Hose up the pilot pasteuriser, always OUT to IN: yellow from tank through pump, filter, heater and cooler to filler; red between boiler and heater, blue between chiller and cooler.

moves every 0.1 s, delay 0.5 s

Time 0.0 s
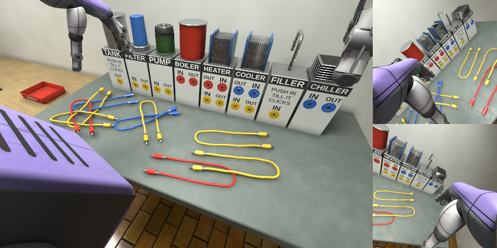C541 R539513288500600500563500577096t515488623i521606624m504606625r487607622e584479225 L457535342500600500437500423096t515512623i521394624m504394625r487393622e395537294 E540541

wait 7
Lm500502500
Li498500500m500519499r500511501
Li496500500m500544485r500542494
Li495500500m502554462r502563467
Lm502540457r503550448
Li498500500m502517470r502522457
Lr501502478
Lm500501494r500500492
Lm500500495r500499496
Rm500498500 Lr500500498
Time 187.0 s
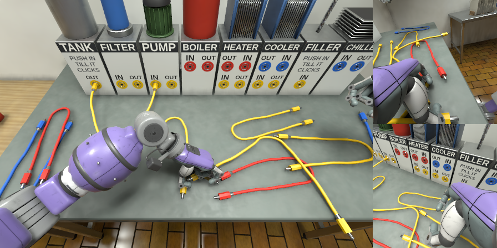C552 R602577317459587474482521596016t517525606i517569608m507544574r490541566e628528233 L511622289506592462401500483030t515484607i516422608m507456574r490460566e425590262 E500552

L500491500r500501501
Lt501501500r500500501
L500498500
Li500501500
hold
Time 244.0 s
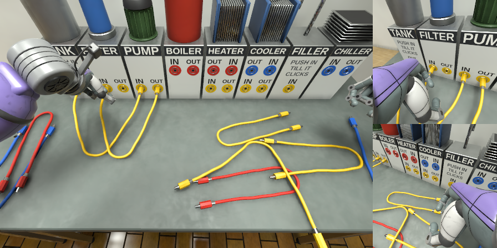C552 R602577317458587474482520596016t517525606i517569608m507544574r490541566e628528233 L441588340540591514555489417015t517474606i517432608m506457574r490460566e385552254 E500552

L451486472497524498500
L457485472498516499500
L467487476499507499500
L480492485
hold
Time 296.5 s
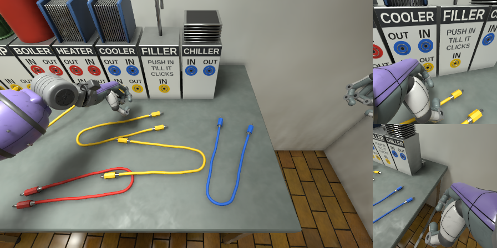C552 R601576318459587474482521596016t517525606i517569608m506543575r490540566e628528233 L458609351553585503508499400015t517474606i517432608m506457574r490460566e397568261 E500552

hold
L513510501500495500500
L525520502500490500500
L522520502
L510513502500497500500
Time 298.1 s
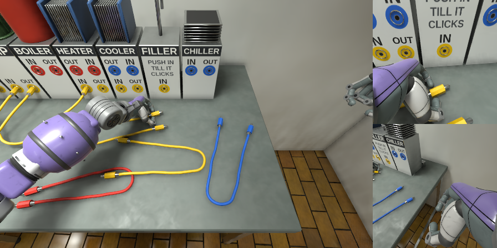C552 R601576318459587474482520596016t517525606i517569608m506543575r490540566e628528233 L471625355552585510519500402015t517474606i517432608m506457573r490460565e409580263 E500552

Lt501497499i501504498
Lt502485493i503514492m500500498r500499498
Lt503476486i505522484m500500497r500500497
Lt503473483i502524481m500500497r500500497
L500501500t503476486i499521485m500500497r500500497
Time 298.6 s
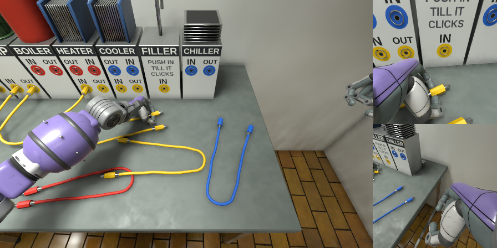C552 R601576318459587474482520596016t517525606i517569608m506543575r490540566e628528233 L471625355552585510519500402006t517469606i518440608m507457573r490460565e409580263 E500552

Lt502480489i502520487m500500497r500500497
Lt502481490i504519488m500500497r500499497
Lt502479488i504521486m500500497
Lt503476485i505524483m500500497r500499497
L499497500t503474483i506526481m500500497
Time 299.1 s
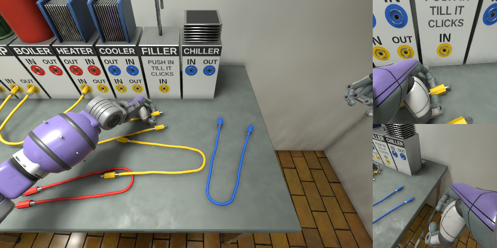C552 R601576318459587474482520596016t517525606i517569608m506543575r490540566e628528233 L471625355552585510519500402002t518467605i519442607m507457570r490459562e409580263 E500552

L498491500r500499498
L494482500501498500500t504476485i506525482m500499498r500499498
L488477498500495501500t503480488i505522485m500499498r500499498
L481476497499489502500t502484491i504518489m500499498r500499498
L476477497499481503500t502488494i503514492m500499498
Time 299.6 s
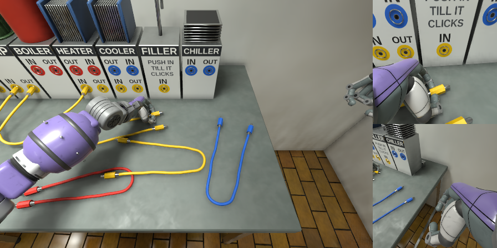C552 R601576318459587474482520596016t517525606i517569608m506543575r490540566e628528233 L471625355552585510519500402002t518466605i518441608m507456565r490458558e409580263 E500552

L471480497499476504500t502486493i503516491m500499499e495499494
L471486497498475504500t502484491i504518488
L470489498498474504500t503481489i505520486m500500501r500501501
L470492499497474503500t503479487i504523484
L472494500496475503500t504476485i506524482
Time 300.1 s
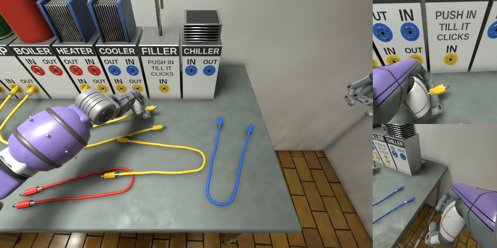C552 R601576318459587474482520596016t517525606i517569608m506543575r490540566e628528233 L465615354549586516531500405003t517466606i518441609m507455562r490456555e405578260 E500552

L472496501496474503500t504474483i506526479
L472498503496474503500e511500513
L471499504496474503500
L472502506496475503500
L472504509495474502500
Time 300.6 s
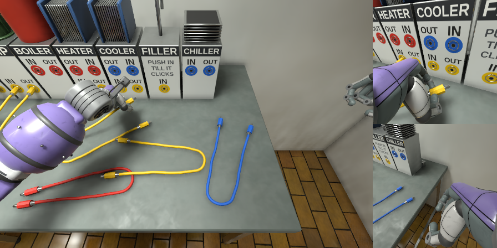C552 R601577318459587474482520596016t517525606i517569608m506543575r490540566e628528233 L448608353532589532571500429003t517466606i518441609m507455562r490457556e407579261 E500552

L474507513496476501500
L478510517497480501500
L483512518497486501500
L490511519
L495509514
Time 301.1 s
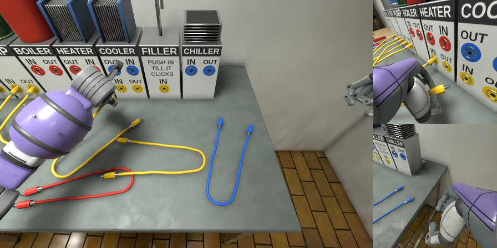C552 R601577318459587474482520596016t517525606i517569608m506543575r490540566e628528233 L432608356511593535595500470003t516465605i519441608m507455562r490457556e414579268 E500552

hold
L500501501t505476485i505525481
L500500500t505480488i505522485m500500499r500499499
L500500500500499500500t504484492i503518489m500499498r500499498
Lt504488495i503514492m500500499r500499499
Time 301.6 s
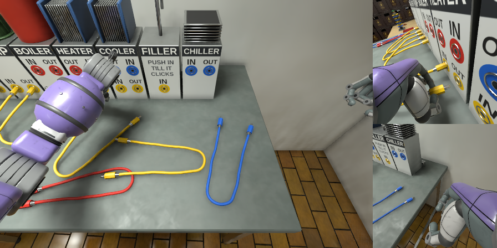C552 R601577318459587474482520596016t517525606i517569608m506543575r490540566e628528233 L422613364502595532600500496003t516465605i519441608m507455562r490457556e422577277 E500552

Lt503488494
Lm500501501r500500501
hold
L500500502501499500500
L500499505503496500500
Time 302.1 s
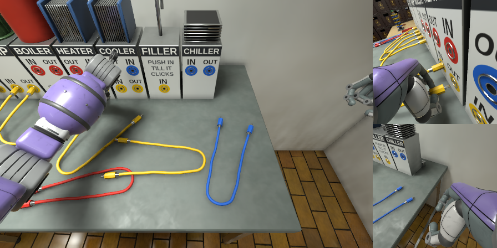C552 R601577318459587474482520596016t517525606i517569608m506543575r490540566e628528233 L422614365501595532600500496003t517466606i518441609m507454561r490456554e423577277 E500552

L500499506503496500500
L500499506
L500500505
L500500505
L500500504
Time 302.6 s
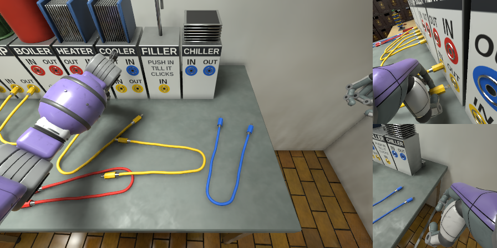C552 R601577318459587474482520596016t517525606i517569608m506543575r490540566e628528233 L421614366501594534600500498003t517466606i518441609m507455562r490456555e424576278 E500552

hold
Lt503486493i503516490m500500501
Lt504483492i504518488
Lt504480489i504521485
L501499503t504477486i505523482
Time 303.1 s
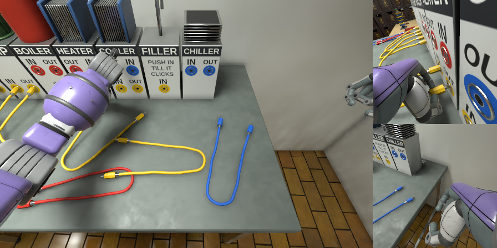C552 R601577318459587474482520596016t517525606i517569608m506543575r490540566e628528233 L421614369500594535600500501003t517466606i518441609m507455562r490456555e425575280 E500552

L502499506501501500500t505475484i506525480
L504499508502501500500t505474483i506526479
L505499509502501500500i506526480
L506499510
L507498511501502500500
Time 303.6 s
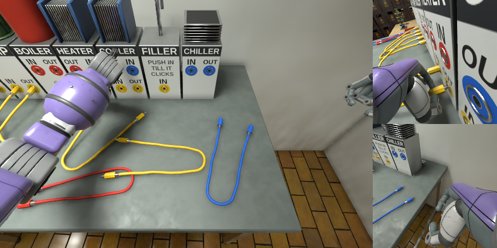C552 R601577318459587474482520596016t517525606i517569608m506543575r490540566e628528233 L421614369500593536600500501003t517466606i518441609m507455562r490456555e426575280 E500552

L508497512t506476485
L509497514
L510497514
L509497511e504493507
hold
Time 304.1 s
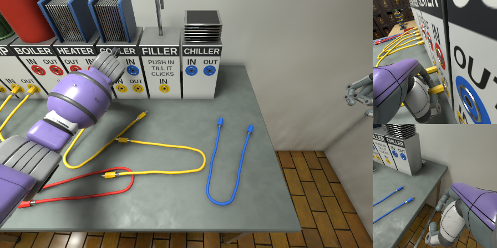C552 R601576318459587474482520596016t517525606i517569608m506543575r490540566e628528234 L422614372500593537600500500002t516465605i518440608m507455562r490456555e428575282 E500552

hold
L508497510
L503498505
L498499500
L497499498500501500500
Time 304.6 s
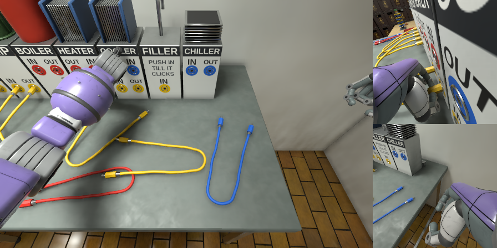C552 R601576318459587474482520596016t517525606i517569608m506543575r490540566e628528234 L423614373499593537600501500001t515462604i518438609m507455562r490456555e428573283 E500552

L498499497499500500500
Lt504477483
L499499498
hold
hold
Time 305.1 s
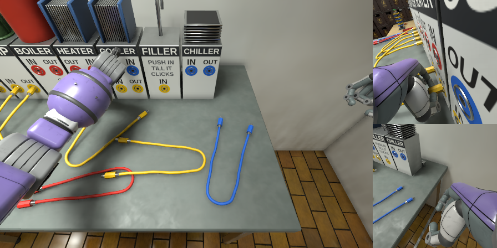C552 R601577318459587474482520596016t517525606i517569608m506543575r490540566e628528233 L422614372500592538600500499001t517463605i518439609m507455562r490456555e426574281 E500552

L499500499t502487493i503516492
L500500500t500499500i500501500
Lt500501500i500499500
Li500498499
Lt500501499i500499499
L500499500t500502500i500498499
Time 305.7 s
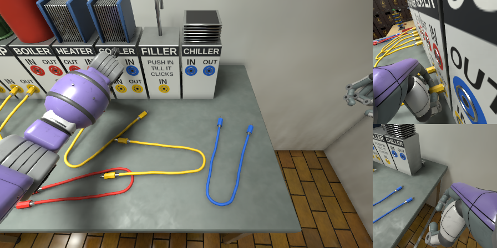C552 R601577318459587474482521596016t517525606i517569608m506543575r490540566e628528233 L422614372500593537600500499002t517464605i518440609m507455562r490456555e426574281 E500552

L500494496t500509501i500493499m500501504r500502504
L500488492t500510501m500501506r500501505
L499481485t500506501i500497499m500500506r500501505
L497473478500501500500t500501500m500500506r500501505
L493467471500509498500m500500505r500501505
L489466466500519497500m500501504r500501504e453496467
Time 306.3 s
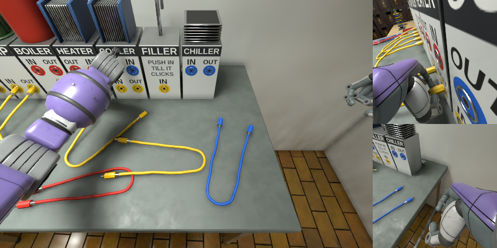C552 R601577318459587474482521596016t517525606i517569608m506543575r490540566e628528233 L422613371500593537600500499010t517469606i518434609m507455563r490457556e425574281 E500552

L488472467500526497500r500501503e449491461
L488478471500530496500
L488484476500532496500
L488486479499532496500
L488488480498532495500m500500501
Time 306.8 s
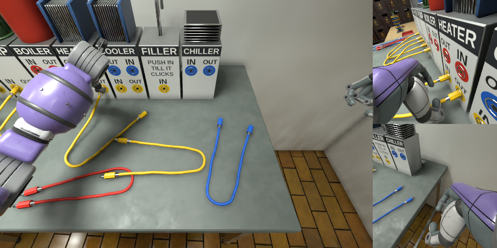C552 R601577318458587474482520596016t517525606i517569608m506543575r490540566e627528233 L419598358507592537599498486016t517475606i518431608m507456573r490459565e411575271 E500552

L489490482498532495500
L488491482499532496500
L488491482498532496500
L487492483497531496500
L487491483497531496500
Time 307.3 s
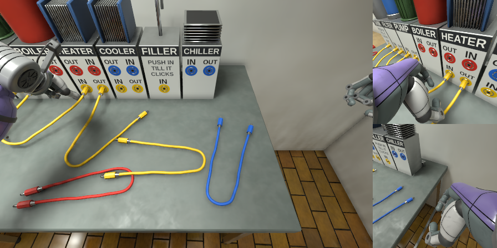C552 R601577318458587474482520596016t517525606i517569608m506543575r490540566e628528233 L414590345532591525575491435016t517475606i518431608m507457574r490460566e390566249 E500552

L487491480497531497500
L487490478497531498500
L487489475497528498500
L488487474498522498500
L489487475498513499500
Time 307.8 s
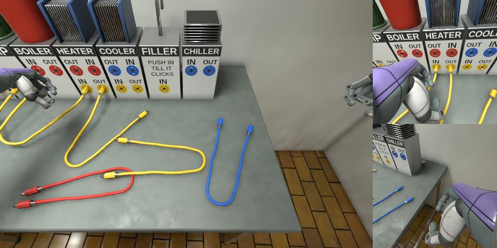C552 R601577318458587474482520596016t517525606i517569608m506543575r490540566e628528233 L408585334545589497526484405016t517475606i518431608m507457575r490460566e381553239 E500552

L491489479
L495493488
hold
L500500500
hold
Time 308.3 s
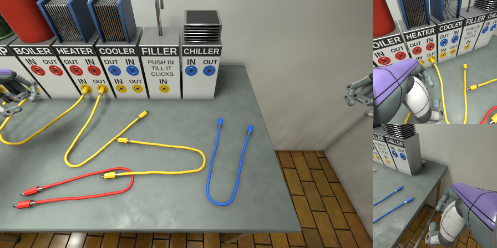C552 R601577318459587474482520596016t517525606i517569608m506543575r490540566e628528233 L402579320542587475484480403016t517475606i518431608m507457575r490460566e379548237 E500552

L502501501
L510507505501498500500
L520514510502494500500
L532521516502487499500
L542526521504481498500
